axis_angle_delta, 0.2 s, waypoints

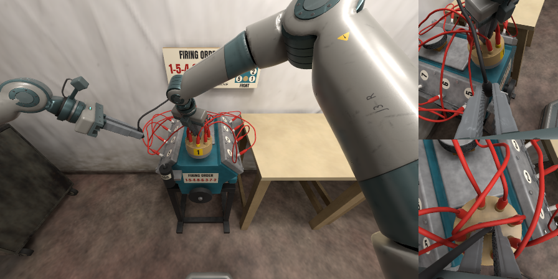R 658 55 167, 35 -14 -93, -41 -91 -2, 14. L 546 260 256, 36 -61 -71, -86 -50 -1, 14. Base. Head 0 40. Camera 137 2 572, 76 0 -64, 0 -100 0

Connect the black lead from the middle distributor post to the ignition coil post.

right position: 0.0 0.0 0.1; rotation: -0.97 0.16 0.19 0.3; gripper: 0.0
left position: 0.1 0.0 0.1; rotation: -0.66 -0.69 -0.29 0.1; gripper: 0.0
base: 0.0 0.0 0.0
head: 0.0 -0.1
